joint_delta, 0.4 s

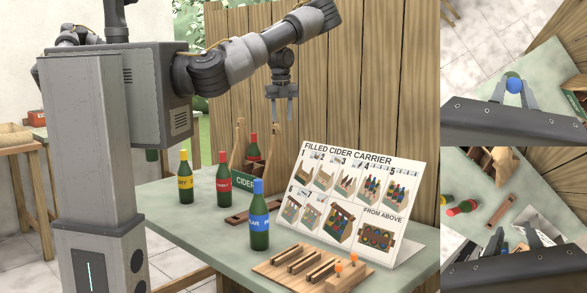R joints 122 44 -122 108 -75 18 126, 500 -348 340, 0 -1 -100, 41 -91 1, 42. L joints 114 31 -119 108 -67 -10 -2, 599 263 315, 41 9 -91, 23 -97 0, 28. Torso joints 774. Camera -921 -671 592, 90 36 -23, 36 -93 -5

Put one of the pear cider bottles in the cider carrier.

R501505500504500498499500 L502497502505498496508472
